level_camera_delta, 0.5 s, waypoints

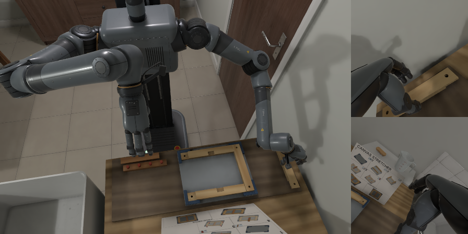R -105 575 294, 0 100 0, 10 0 -99, 96, tips 17 -13 122, 29 106 123, 6 107 125, -18 107 121. L 512 998 351, 2 100 -7, -99 1 -13, 55, tips 17 -11 124, 27 -83 125, 6 -82 125, -16 -83 121. Base. Camera 1065, -2 85 52, 100 3 0

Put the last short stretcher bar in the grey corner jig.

R500500500 L500536499500501500484t500492500i500509500m500510500r500509500 B500500500
